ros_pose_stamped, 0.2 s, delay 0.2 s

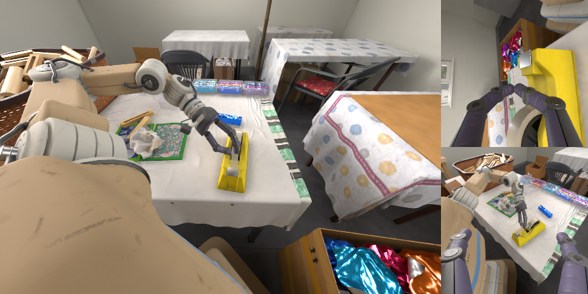R 282 16 386, -3 86 -51, 100 -2 -8, 126, tips 0 -74 146, 0 74 147. L 319 237 107, 11 -87 -48, -31 42 -85, 0, tips 0 7 145, 0 -7 146. Camera 103 60 419, 47 50 -73, 73 -69 0
right_pose: {position: {x: 0.2820, y: 0.0156, z: 0.3856}, orientation: {x: -0.634, y: -0.595, z: -0.326, w: 0.371}}
right_gripper: {position: 0.1261}
right_thumb: {thumb_x: 0.0000, thumb_y: -0.0744, thumb_z: 0.1461}
right_index: {index_x: 0.0000, index_y: 0.0736, index_z: 0.1467}
left_pose: {position: {x: 0.3193, y: 0.2372, z: 0.1070}, orientation: {x: 0.165, y: -0.843, z: 0.511, w: 0.035}}
left_gripper: {position: 0.0000}
left_thumb: {thumb_x: 0.0000, thumb_y: 0.0071, thumb_z: 0.1449}
left_index: {index_x: 0.0000, index_y: -0.0072, index_z: 0.1459}

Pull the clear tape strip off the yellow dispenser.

right_pose: {position: {x: 0.2819, y: 0.0155, z: 0.3856}, orientation: {x: -0.634, y: -0.595, z: -0.327, w: 0.370}}
left_pose: {position: {x: 0.3327, y: 0.2546, z: 0.1487}, orientation: {x: 0.224, y: -0.839, z: 0.496, w: 0.023}}
left_thumb: {thumb_x: 0.0000, thumb_y: 0.0055, thumb_z: 0.1441}
left_index: {index_x: 0.0000, index_y: -0.0040, index_z: 0.1445}
